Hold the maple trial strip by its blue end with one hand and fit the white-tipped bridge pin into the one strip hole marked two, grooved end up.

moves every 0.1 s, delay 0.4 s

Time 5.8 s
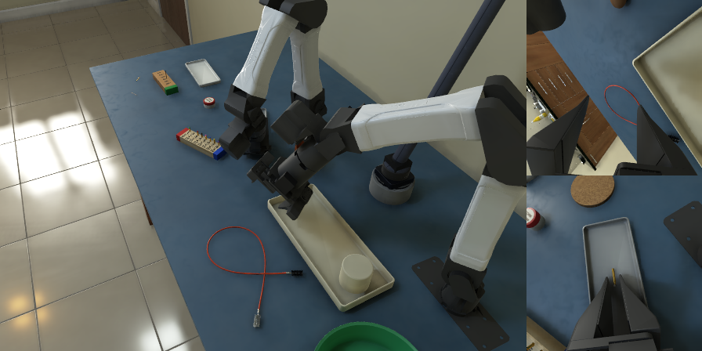C544 R492682490497580559600499506017 L499661405440580505570555455075

hold
hold
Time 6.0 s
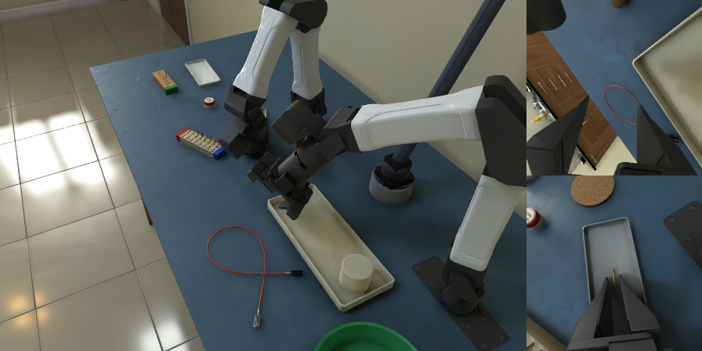C544 R491682490497580559600499506016 L499661405440580505570555455075

R501499497496501500500
R500488498495502500500 L494498505499502502500
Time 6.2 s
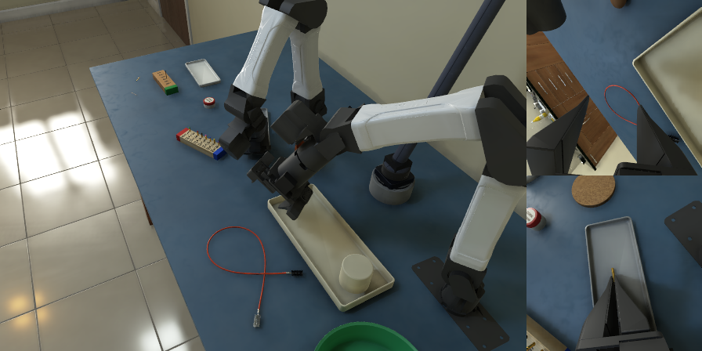C544 R491682490497580559600499506003 L499661405440580505570555455075

R497478497488504502500 L493499509497505503500
R493469496480507505500 L490499515495509504500
R486462496472509507500 L485498525492515506500
R480461495467510508500 L479496536488522508497
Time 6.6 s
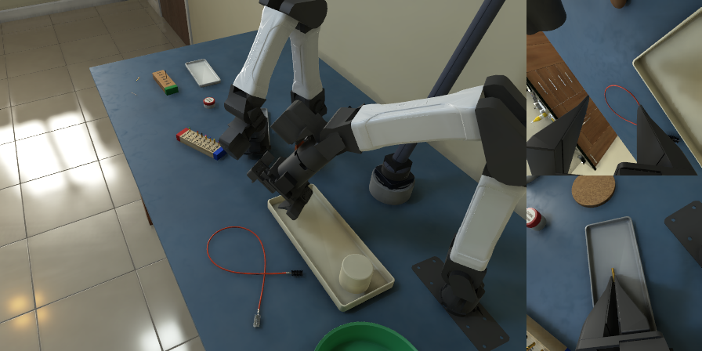C544 R491682490497580559600499506003 L499661405440580505570555455075

R475463494465510508500 L473493547485529511500
R469468492463508507500 L470491555482534513496
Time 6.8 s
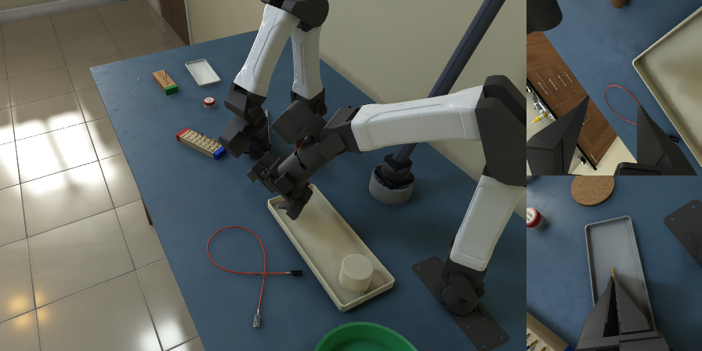C544 R491680489497582557600500505003 L499661405440580505570555454075

R465474490462507508500 L470492561480538514500
R461478488460506509500 L471495563478540514497
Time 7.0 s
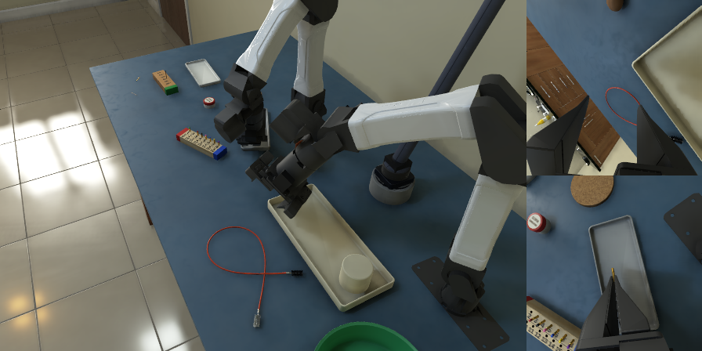C544 R489675489494588547600507499003 L499662407440580505568554450075

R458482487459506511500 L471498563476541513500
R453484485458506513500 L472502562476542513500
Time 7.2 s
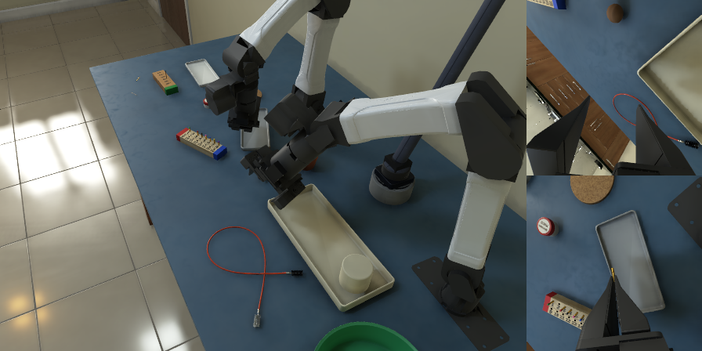C544 R485669489491594532599513489003 L496661413439579507560553440072

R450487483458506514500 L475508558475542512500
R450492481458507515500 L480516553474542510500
